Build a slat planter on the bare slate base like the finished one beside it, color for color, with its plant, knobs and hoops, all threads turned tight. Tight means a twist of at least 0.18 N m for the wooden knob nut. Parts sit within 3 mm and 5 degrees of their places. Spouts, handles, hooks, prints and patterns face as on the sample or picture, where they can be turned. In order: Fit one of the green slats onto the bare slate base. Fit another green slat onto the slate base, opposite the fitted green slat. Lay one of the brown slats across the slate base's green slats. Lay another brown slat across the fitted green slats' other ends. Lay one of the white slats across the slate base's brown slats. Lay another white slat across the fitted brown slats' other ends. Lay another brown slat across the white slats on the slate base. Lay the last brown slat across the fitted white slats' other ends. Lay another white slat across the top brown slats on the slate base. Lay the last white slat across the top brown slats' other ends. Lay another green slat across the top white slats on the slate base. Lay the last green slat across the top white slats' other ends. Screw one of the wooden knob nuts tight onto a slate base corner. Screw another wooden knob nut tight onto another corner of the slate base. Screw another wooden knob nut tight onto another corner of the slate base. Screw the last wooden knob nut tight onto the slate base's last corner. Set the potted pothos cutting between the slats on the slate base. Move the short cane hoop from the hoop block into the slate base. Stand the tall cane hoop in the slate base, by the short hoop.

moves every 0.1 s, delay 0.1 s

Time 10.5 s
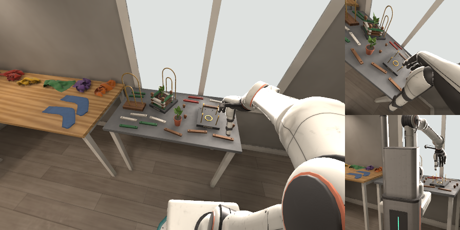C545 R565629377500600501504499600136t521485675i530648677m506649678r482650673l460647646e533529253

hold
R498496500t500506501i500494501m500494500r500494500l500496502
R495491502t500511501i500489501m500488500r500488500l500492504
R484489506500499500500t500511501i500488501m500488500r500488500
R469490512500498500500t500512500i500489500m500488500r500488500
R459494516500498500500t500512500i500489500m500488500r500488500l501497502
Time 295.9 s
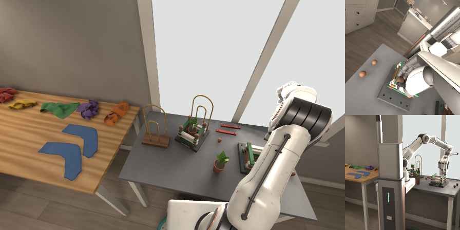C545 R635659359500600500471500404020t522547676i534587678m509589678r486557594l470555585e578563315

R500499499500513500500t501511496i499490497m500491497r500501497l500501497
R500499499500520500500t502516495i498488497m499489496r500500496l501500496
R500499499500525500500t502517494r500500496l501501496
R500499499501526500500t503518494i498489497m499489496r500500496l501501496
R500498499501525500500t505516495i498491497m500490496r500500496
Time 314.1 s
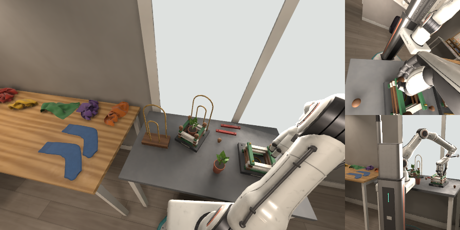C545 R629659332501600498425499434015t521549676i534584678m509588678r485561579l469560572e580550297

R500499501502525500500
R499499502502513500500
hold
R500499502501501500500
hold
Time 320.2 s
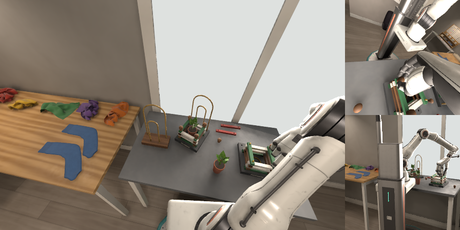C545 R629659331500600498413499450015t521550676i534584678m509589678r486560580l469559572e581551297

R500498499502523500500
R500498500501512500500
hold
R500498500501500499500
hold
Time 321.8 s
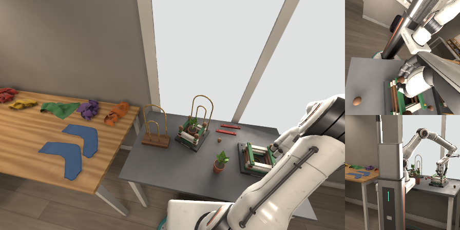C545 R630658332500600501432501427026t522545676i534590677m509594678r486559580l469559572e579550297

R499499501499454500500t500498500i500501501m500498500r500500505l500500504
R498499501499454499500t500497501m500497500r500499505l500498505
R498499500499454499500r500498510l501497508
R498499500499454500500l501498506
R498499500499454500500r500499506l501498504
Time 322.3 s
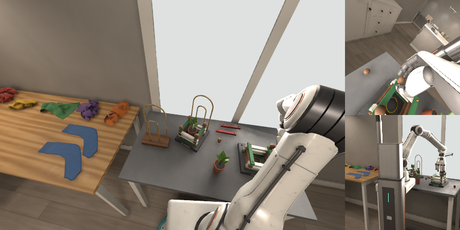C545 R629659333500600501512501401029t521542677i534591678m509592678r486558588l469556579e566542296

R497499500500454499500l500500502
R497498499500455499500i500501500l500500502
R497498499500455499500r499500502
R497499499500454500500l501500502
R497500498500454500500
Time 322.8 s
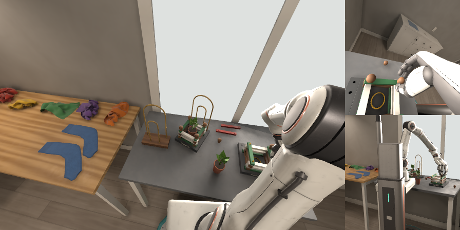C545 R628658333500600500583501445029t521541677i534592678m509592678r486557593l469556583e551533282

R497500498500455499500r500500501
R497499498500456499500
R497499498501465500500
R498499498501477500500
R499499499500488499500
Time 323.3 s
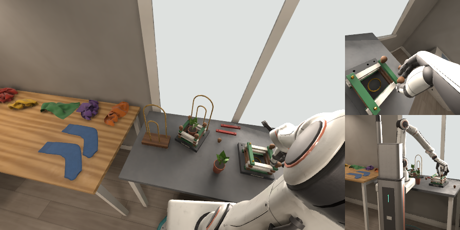C545 R627658333499600500599501515029t521541677i534592678m509592678r486557594l470556584e540529265

R499499499500496499500
hold
hold
Rt500506500i499495500m500495500
hold
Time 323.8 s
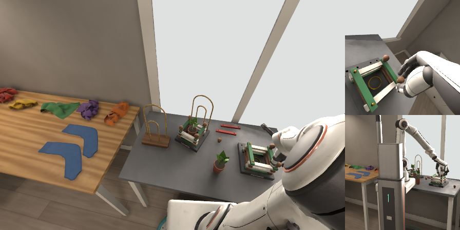C545 R627658332500600500598500522029t521542677i534592678m509592678r486557594l470556584e539529263

R500500500500501500500i500494500m500495500
R500500500500502500500t500505500i500494500m500500499
R499500500500503500500t500500499i500494500
R499500500500505500500t500501499i500499499m500498499
R500500500500512500500t501508497i499496498m500493498r500500498l500500499
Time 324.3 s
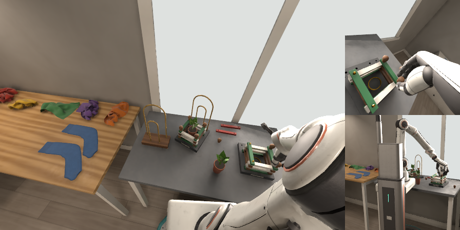C545 R627658332500600500598500519019t521547677i534585679m509590678r486557594l470556584e539529264

R500499500500521500500t501516496i498493497m500490497r500500496l500500496
R501499501500532500500t502517495i498492497m499490497r500500496l501501496
R501499502500540500500t502518494i498491497m499490496r500500496l501501496
R502499502499544500500t502520494i498490497m499489496r500500496l501501496
R502499501499544500500r500501496
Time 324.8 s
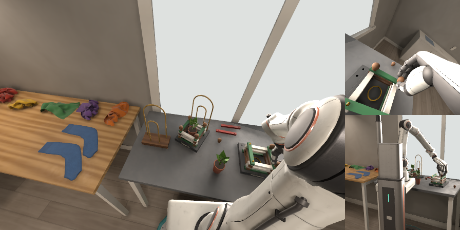C545 R628658333500600501593500463016t522549676i533584677m508588678r486557589l470557580e545530272

R502499501499545500500r500501496l500501497
R502499501499545501500t502520493i499492497r500501496l500501497
R503499501500544501500
R503499500500545501500r500501496l500501497
R503498500500544501500
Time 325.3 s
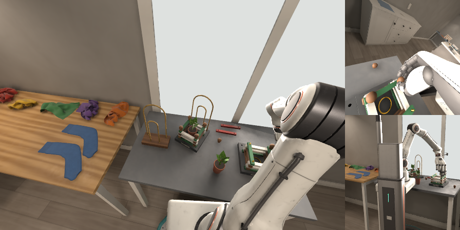C545 R628659333501600500540500408015t521549676i534583677m508588678r486558583l469558575e558538291

R503498499500545501500
R502498499501545500500m500488495r499502498l500501499
R502498499501544500500
R502498498501544500500
R502498498501545500500
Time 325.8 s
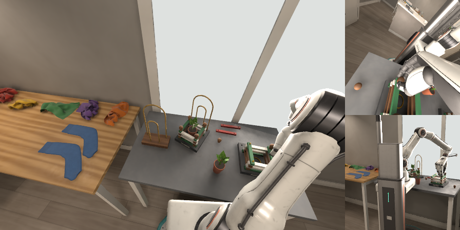C545 R629659332501600499450499414015t521550676i534584677m508589678r486560580l469560572e574548299

R501498498502545500500
R501498498502542500500
R501498498502534500500
R500498499502524500500
R500498499502513500500
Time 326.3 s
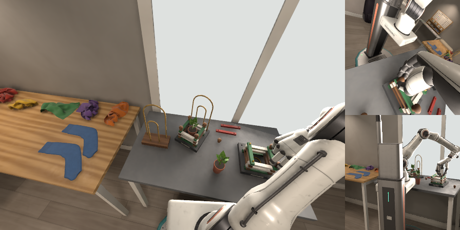C545 R629659331500600499404499471015t522550676i534584677m508588678r486560580l469560572e583550294

hold
hold
R501498500500499499500t501514496i498493498m500491496r500501500
R501498500500498499500t500505499i499498500m500497499
R501498500501497499500t500499500i500501500m500501500r500499500
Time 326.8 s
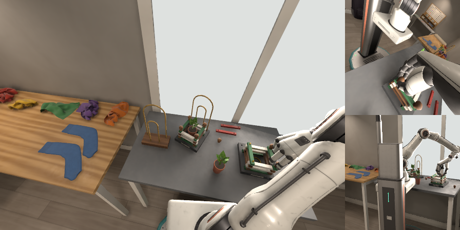C545 R629659331499600500402499478015t522550676i534584678m508589678r486560580l469560572e583550292

R501498500501494499500t500499500m500501500r500499500
R500499500500487500500t500498500i500501500m500501500
R500499501500478500500t500497500i500501500m500501500
R500500501500466500500t500494500i500504499m500503499r500500502l500499502
R500500501500458499500i499505499m500503499r500497504l500500504
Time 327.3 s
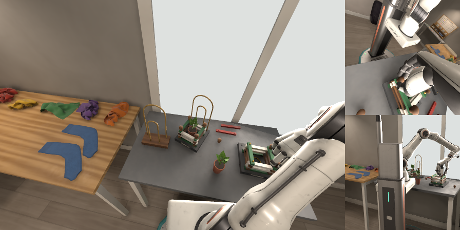C545 R629658331500600501412500453022t522547676i535588678m508592679r486560580l469560572e582550294

R499500502500455499500t500496501r500498508l500498505
R499499501499455500500i499502501l502497508
R499499501499454500500t500499500m501498500r500500504l501498505
R498499501499454499500r500500503
R498499501499454499500r500500503l500500503
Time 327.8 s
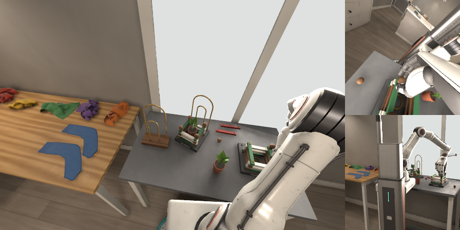C545 R630659332499600501469501405030t521542677i534592678m509594678r486557588l469556581e572546298

R498499501499454500500t500499500m500499500r500500503
R498499500500455500500r500500503
R497499499500455499500r500500503l501499501
R497499499500455499500l501499501
R497499499500454499500
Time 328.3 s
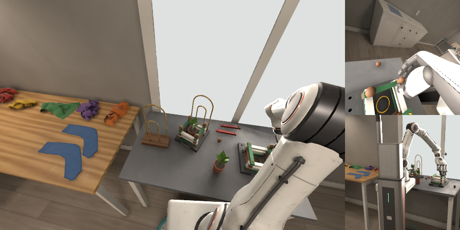C545 R629659333500600500560500420030t521541676i533592678m509592678r486557593l470556584e557536289

R497499498500455500500
R497499498500455500500
R497499498501455500500
R497500498501457500500
R498500498501466499500
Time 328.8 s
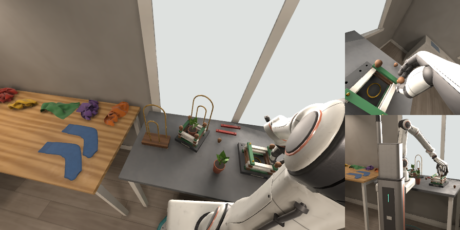C545 R627658333499600500600501493030t521541676i533592678m509592678r486557594l470555585e544530270

R498499498501477499500
R499499499501489499500
hold
hold
R500499500500500500500
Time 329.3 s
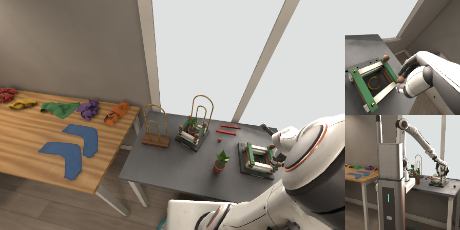C545 R627658332500600500598500522030t521541676i533592678m509592678r486557594l470555585e539529263

hold
hold
Rt500502500i500496500m500497500
Rt500504500i500494500m500495500
R500500499500501500500t500504500i500494500m500494500
Rt500504500i500494500m500499500
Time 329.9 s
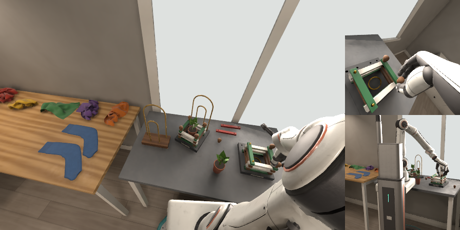C545 R627658332500600500598500522027t521542676i533590678m509591678r486557594l470555585e539529263

R499500500500502500500t500504500i500497499
R499500500500505500500t500504500i500499499
R500499500500513500500t500499500i500497499m500498499
R500499501500522500500t500506498i499493499m500494498r500500498l500500499
R501499502500532500500t501514495i498490497m499491496r500500496l501500496
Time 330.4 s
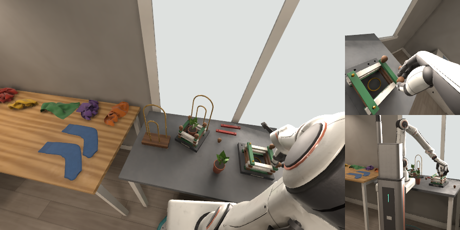C545 R627658332500600500599500511020t521546677i534586678m509589678r486557594l470555585e540529265

R501500501499540500500t502521493i498488496m499489495r500500496
R501500501499545500500m499490496r500500496l501501496
R502499501499545500500i498491497r500500496l501501496
R502499501499545500500r500500496
R502499501500544501500r500501496l500501497
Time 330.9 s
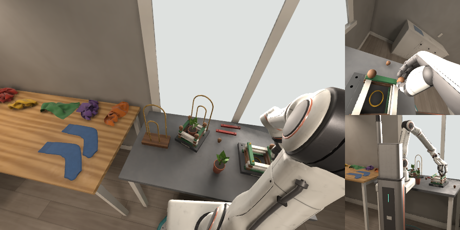C545 R628658333501600501580500440015t521548676i534582678m509587677r486557588l470556579e550532280

R502499500500545501500t503519494m500490496r500501496l500501497
R502499500500544501500
R502499500500544501500r499501496l500501497
R502499500500545501500
R502499500500544500500
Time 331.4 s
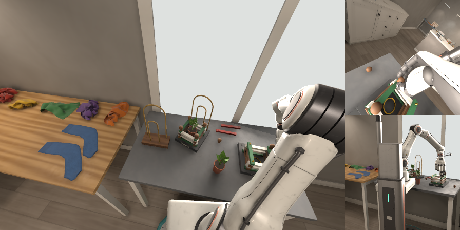C545 R629659332501600500507500400015t521549676i534582678m509588678r486558582l470558575e565542296

R502499499501545500500i498490497r500502499l500501498
R502499499501545500500
R502499499501544500500
R501499498502545500500m500488495r499502499
R501498498502543500500
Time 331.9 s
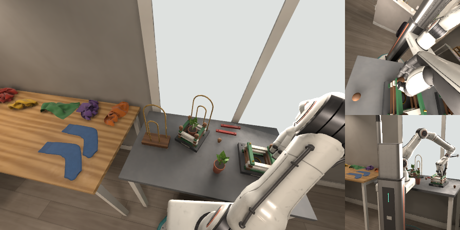C545 R629659331501600498429499430015t521549676i534583678m509589678r486560580l469559572e579550298

R501498499502535500500
R501499499502523500500
R501498500502512500500
R501498500
hold
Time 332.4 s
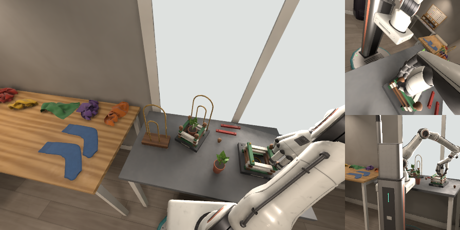C545 R629659331499600499403499478015t521549676i534583678m509588678r485561579l469559572e583550292

R501498500501500499500
hold
hold
R501498500501499499500t502513496i498492497m499491497
R501499500501498499500t501504499i499497499m500497499
R502499500500497499500t500499500i500501500m500501500
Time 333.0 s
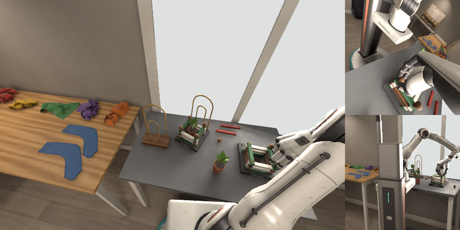C545 R629659331500600500403499478015t521549676i534583678m509588678r485561579l469559572e583550292

R502498501500495499500t500499500i500501500
R501499501501487500500t500498500i500501500m500502500
R501499500501477500500t500497500i500501500
R501500501500467499500t500495500i499505499m500504499r500499502l500499502
R500500502500458499500i499507499r500500505
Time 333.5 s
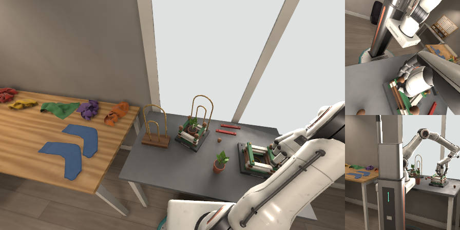C545 R630659331500600500412500453022t521546676i535587679m509592679r485561579l469559572e582550294

R500499502500454500500t500496500m500503499r500498505l500499506
R499498501500455500500t500498501i500502500m500500501r500497509l502496506
R499499501500455499500m500497500l502498508
R499499501499454499500m500497500r500501505l501499505
R499499501499454499500r500500503l500501504
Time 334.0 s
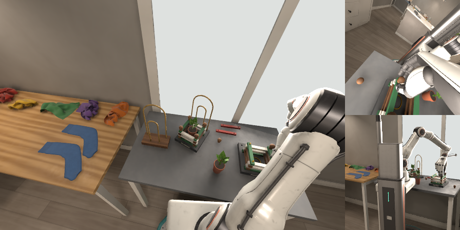C545 R629659332500600501478501402030t521541677i534592678m509593678r486557590l470555581e572546298

R498499501500455500500r500500503l500500503
R498499500500455500500m500499500r500499502
R497498499500454499500r500499502
R497498499500455499500
R497499499500454500500
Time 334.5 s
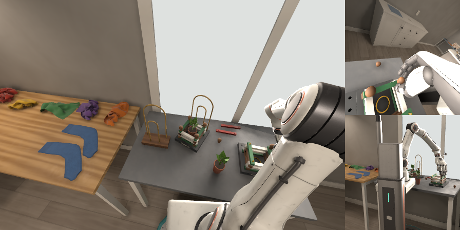C545 R628659333500600500560500420029t521541677i534592678m509592678r486557594l469556585e557536289

R498500499500455500500
R497499498501455499500
R497499498501455499500
R497499498501457500500
R498499498501466500500
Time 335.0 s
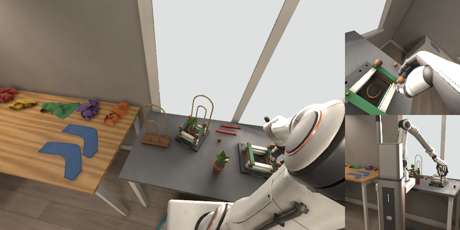C545 R628659333500600499600500493029t521541677i534592678m509592678r486557594l469556585e544530270

R499498499501477499500
R499499499501489499500
R500499499
hold
R500499500500500500500
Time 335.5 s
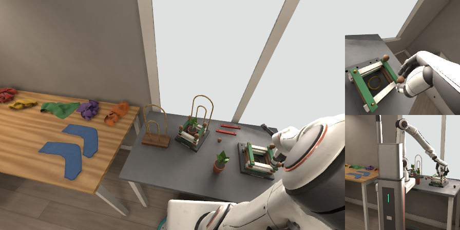C545 R627659332500600500598500522029t521541677i534592678m509592678r486557594l469556585e539529264

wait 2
Rt500503500i500498500m500497500
Rt500506500i500496500m500495500
R499500500500501500500i500495500m500495500
Rt500505500i500495500m499500500
R500500500500502500500t500505500i500495500m500501500
R500500500500505500500t500500499i500495500
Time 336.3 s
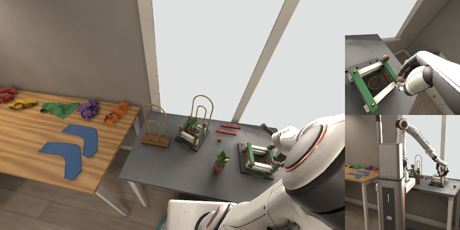C545 R627658332500600500598500521020t521547677i534587678m509589678r486557594l469556585e539529264

R500499500500513500500t500505498i499499499m500496498r500500499
R500500501500521500500t501513496i499496498m500492497r500501496l501500497
R501500501500532500500t502521494i498492497m499489496r500500496l501501496
R502499501499540500500t503521493i498491497r500500496
R502499502499544500500r500500496l501501496
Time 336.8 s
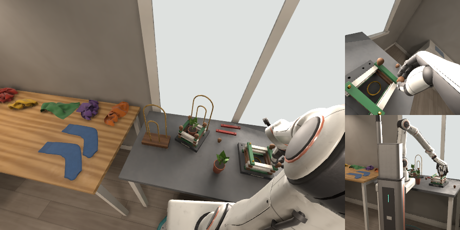C545 R627658333500600501599500487017t521549676i534585678m509588677r486557591l470556582e543529269

R503499502499545500500r500500496
R503499501499545500500r500501496l501501497
R503499501500545500500r500501496l500501497
R503499500500545500500
R503499500500544501500r500501496l500501497
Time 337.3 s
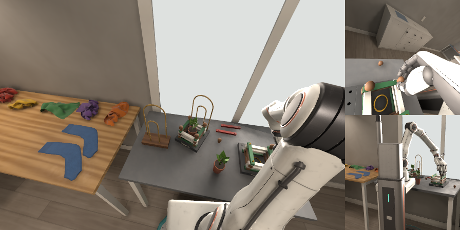C545 R628659333501600500555500417016t520549676i533585677m508588678r486558585l470558577e555536288

R503499500500544501500
R503498499500544501500i499491497r500501497l500501497
R503498499501544501500r499502498
R503499498501545500500
R502499498501545500500
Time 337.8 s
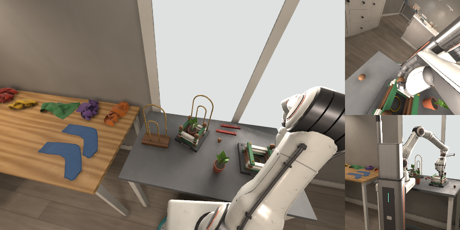C545 R629659332500600500473500404016t520550676i534585678m508588678r486559581l469559573e571546298

R502498498501545500500t504519494m500489496r500502499
R501498497501545500500
R501498497501543500500
R501498498501535500500
R500498498502524500500
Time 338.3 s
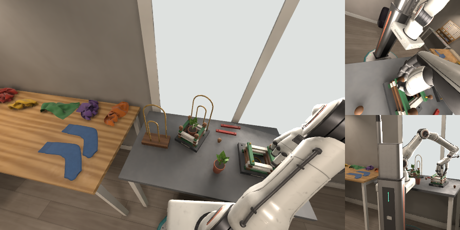C545 R629659331500600499410500456015t521550676i534585678m508588678r486561580l469559572e582551295

R500498498502512500500
hold
hold
Rt502514496i498493498m500492497
R500498500500499499500t501505499i499498499m500497499
